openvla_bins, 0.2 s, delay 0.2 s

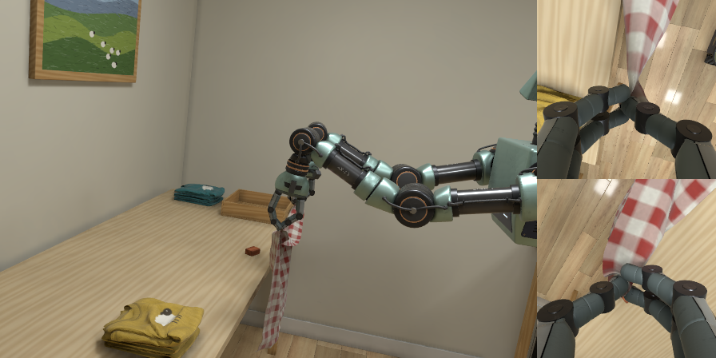R 95 75 1656, -25 94 22, -87 -12 -49, 0, tips 0 -7 143, 12 3 145, -12 4 144. L 34 123 1349, -26 94 21, 96 26 0, 0, tips 0 4 142, 12 -5 145, -12 -4 144. Base. Camera 646, 12 -97 -19

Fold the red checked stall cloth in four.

127 129 128 128 128 128 0 128 128 128 128 128 128 128 128 128 127 129 128 128 128 128 0 128 128 128 128 128 128 128 128 128 152 128 128
